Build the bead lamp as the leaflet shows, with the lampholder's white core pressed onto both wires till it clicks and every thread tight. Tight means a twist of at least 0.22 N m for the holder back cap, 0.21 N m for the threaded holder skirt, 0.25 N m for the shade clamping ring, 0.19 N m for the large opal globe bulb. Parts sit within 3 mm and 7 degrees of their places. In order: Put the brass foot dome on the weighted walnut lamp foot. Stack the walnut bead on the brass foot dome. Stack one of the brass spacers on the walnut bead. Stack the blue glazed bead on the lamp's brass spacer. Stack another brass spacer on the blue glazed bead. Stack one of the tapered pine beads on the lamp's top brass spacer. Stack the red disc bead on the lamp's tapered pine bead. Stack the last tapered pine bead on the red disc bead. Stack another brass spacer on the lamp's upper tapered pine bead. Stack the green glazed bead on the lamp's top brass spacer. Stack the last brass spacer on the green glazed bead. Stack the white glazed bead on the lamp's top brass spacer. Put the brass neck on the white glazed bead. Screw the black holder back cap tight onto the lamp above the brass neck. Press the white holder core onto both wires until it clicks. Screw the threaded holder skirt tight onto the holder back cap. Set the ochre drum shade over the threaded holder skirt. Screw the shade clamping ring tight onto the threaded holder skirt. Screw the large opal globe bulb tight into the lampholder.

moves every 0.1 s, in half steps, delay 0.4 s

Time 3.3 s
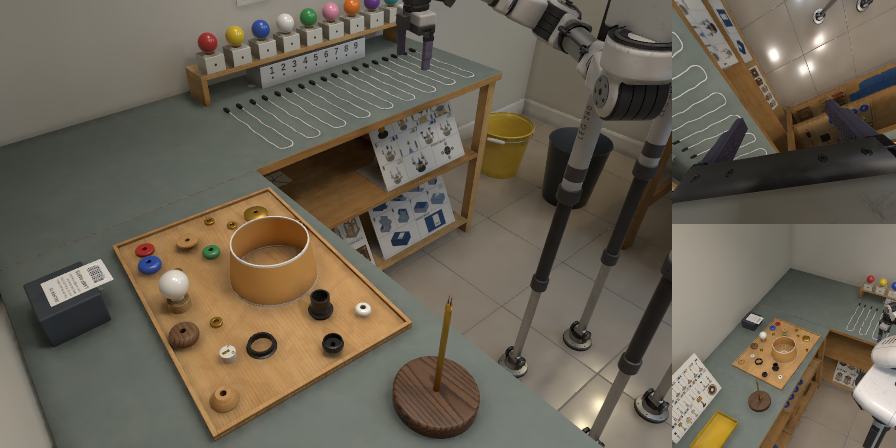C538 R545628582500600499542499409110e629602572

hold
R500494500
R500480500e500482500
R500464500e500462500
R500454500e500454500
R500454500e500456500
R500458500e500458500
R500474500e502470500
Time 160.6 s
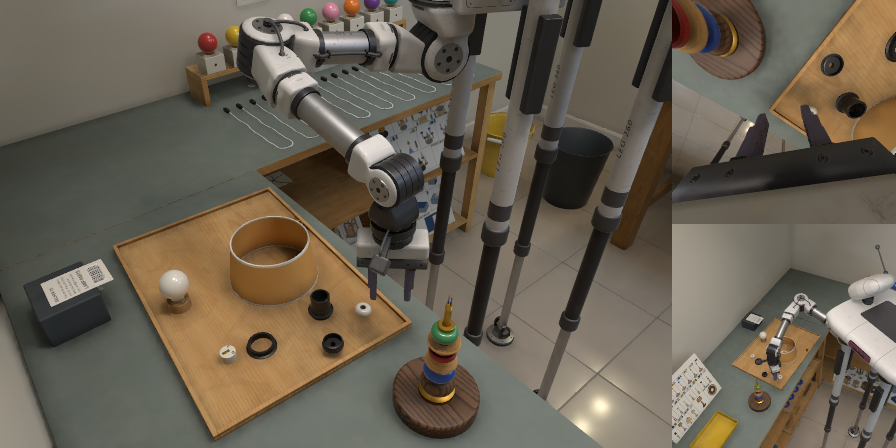C538 R516666409501600500400501509046e466580477

R489526514
R496518506
R500512500
hold
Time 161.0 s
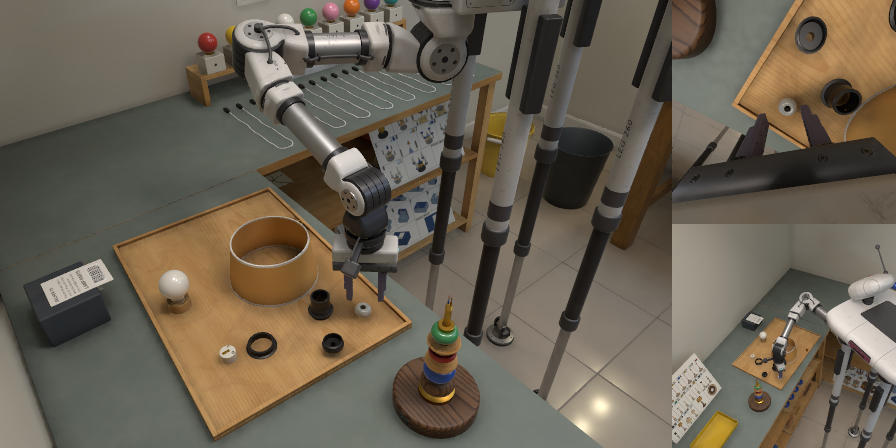C538 R507679421501600500400501509046e460586491

hold
R500500500500500502500
hold
hold
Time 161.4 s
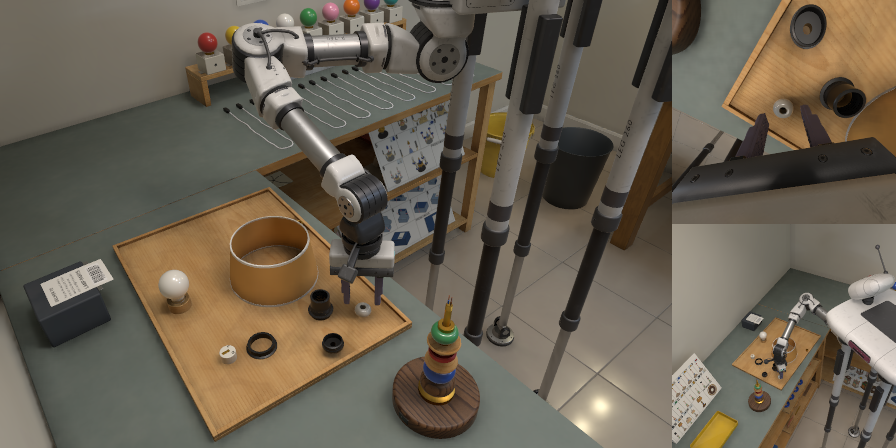C538 R507682422501600500400501509046e460588491

hold
hold
R500514500
R500526500
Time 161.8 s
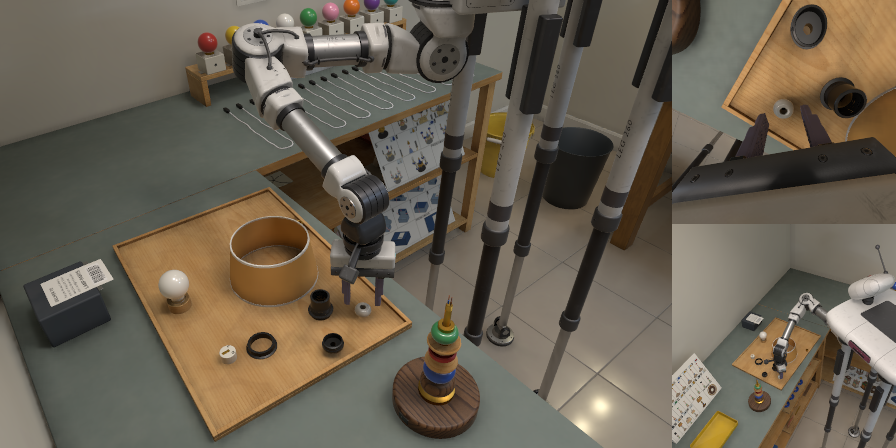C538 R507682422500600500400500509046e460587490

R502528500
R500524500
R500518502
R500512500
hold
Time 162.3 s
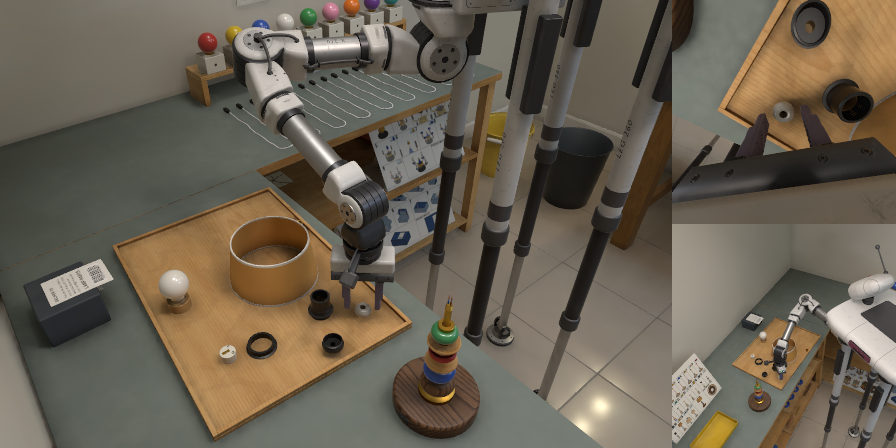C538 R507686422500600500400500509046e460590490

R500502500500502500500
hold
hold
R500500500500500500480
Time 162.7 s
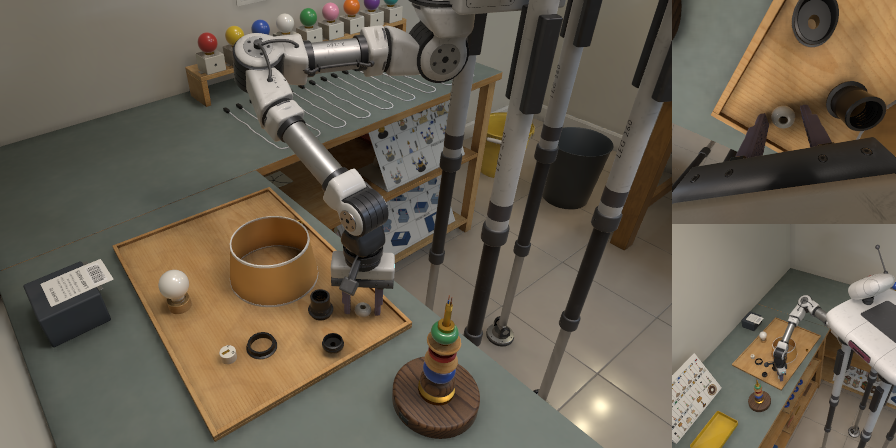C538 R507689422500600500400500509046e460592489

hold
hold
hold
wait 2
R502496498
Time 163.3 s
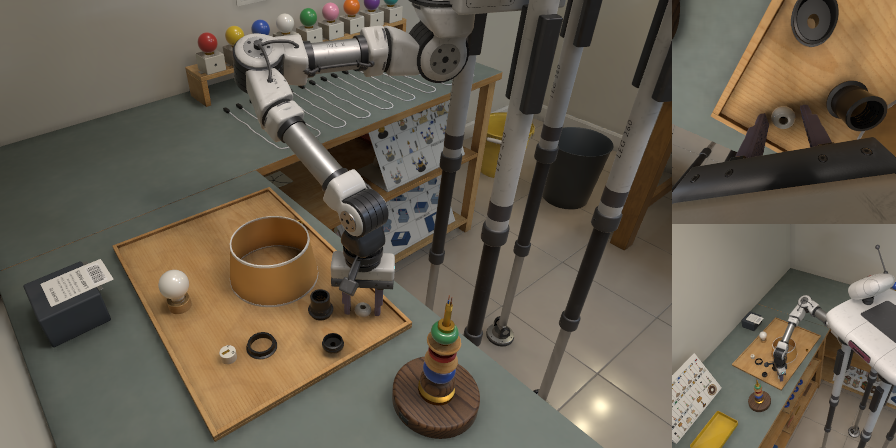C538 R507689422500600500400500510046e460592489

R506480492500500500493
R513458485
R525432471500500500504
R538414458
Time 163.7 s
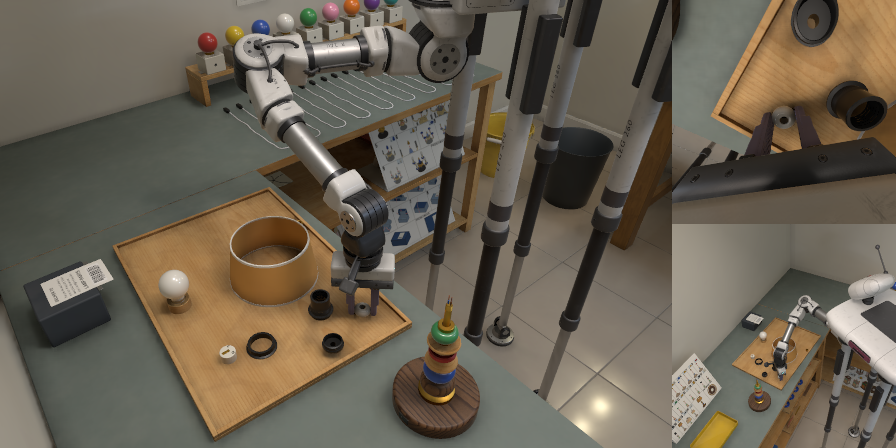C538 R507689422500600500400500510031e460592489

R544404448
R547400446
R549398444
R549400442
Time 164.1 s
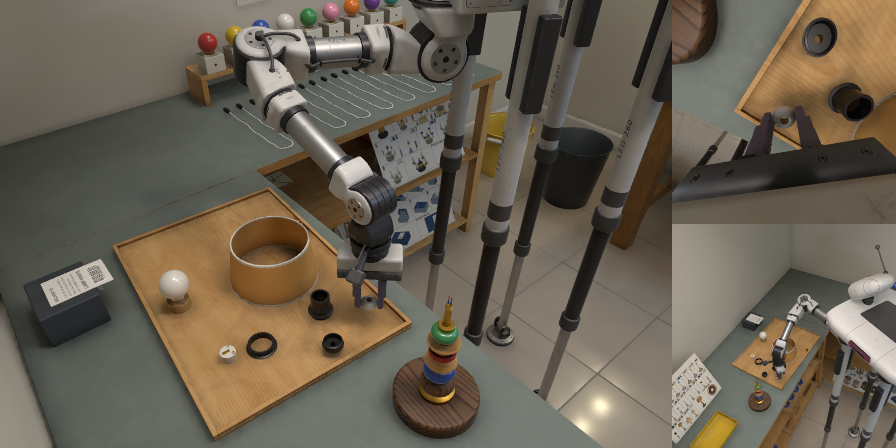C538 R512675416500600500400500510031e462585484

R549400442
R547402440
R547404436
R545410434
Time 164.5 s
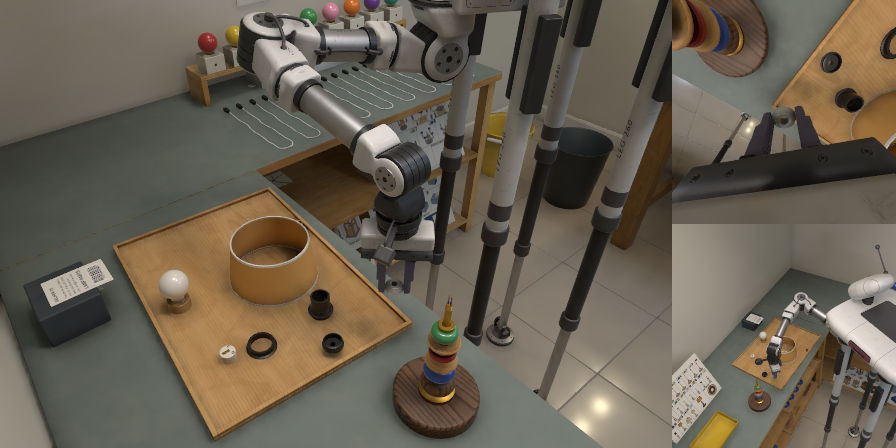C538 R521657406500600500400500510031e466578476

R535430438
R523454445
R510478456
R503494470
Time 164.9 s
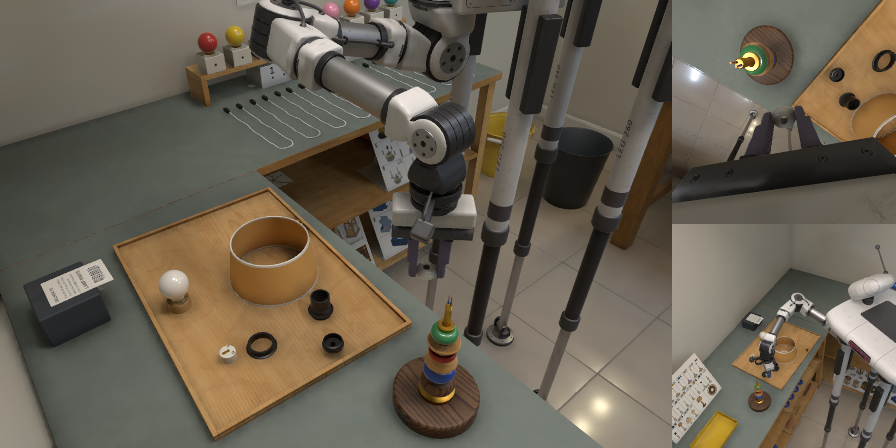C538 R531636392500600500400500510031e475569465

R499504480
R499504488
R498502494
hold
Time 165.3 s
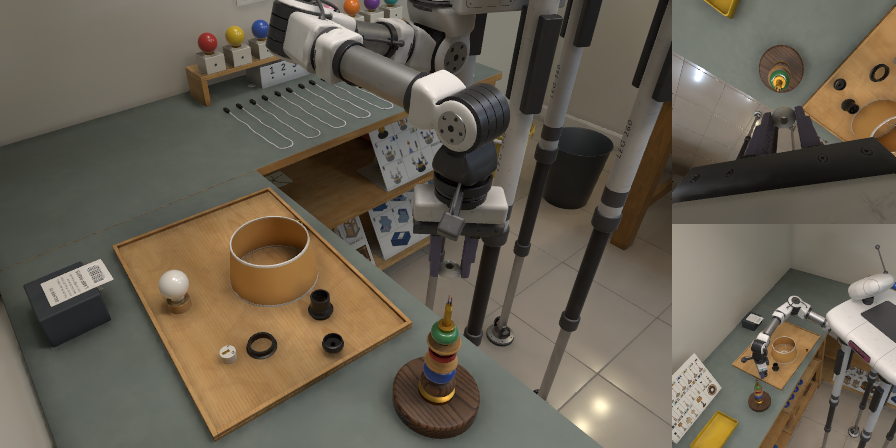C538 R535627381500600500400500510031e484566455

hold
hold
hold
hold
hold
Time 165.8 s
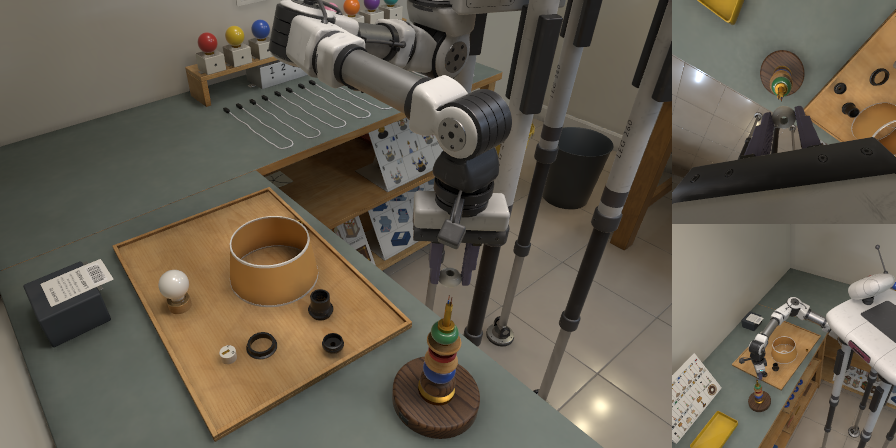C538 R535628379500600500400500510031e484567454

R500500494
R501502486500498500500
R501506482
R501508482
R501510488
R500512492
R500518496
R500522498
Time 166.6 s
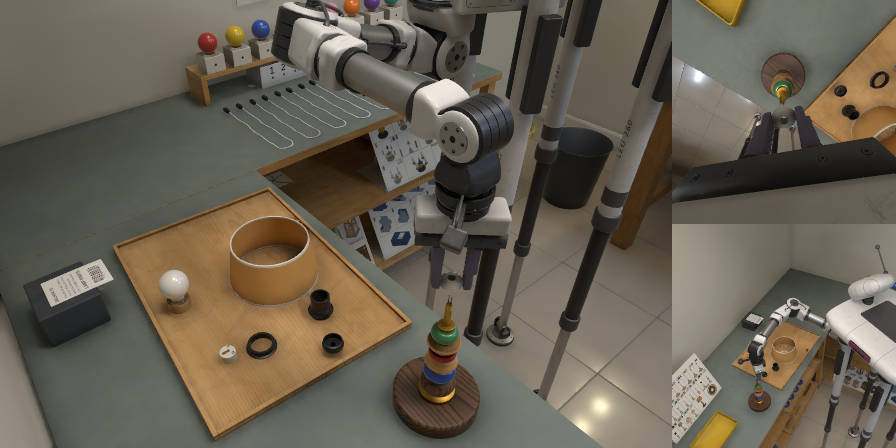C538 R535629377500600500400500509031e486568452

R500524500
R500526502
R500534500
R500542500
